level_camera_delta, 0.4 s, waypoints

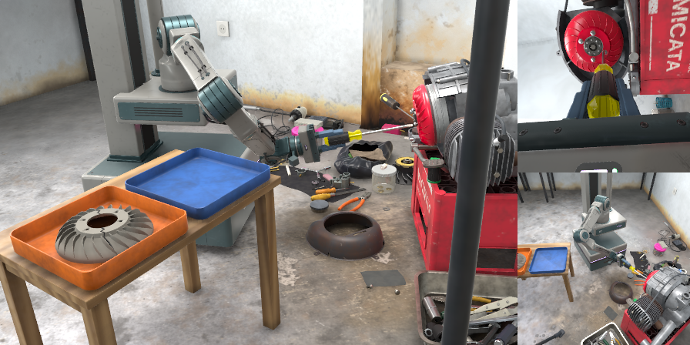R 214 617 1570, 97 -19 -12, 19 98 4, 31. Base. Camera 952, -2 42 91, 100 6 0

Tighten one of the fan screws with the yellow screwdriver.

R502500499388521515490
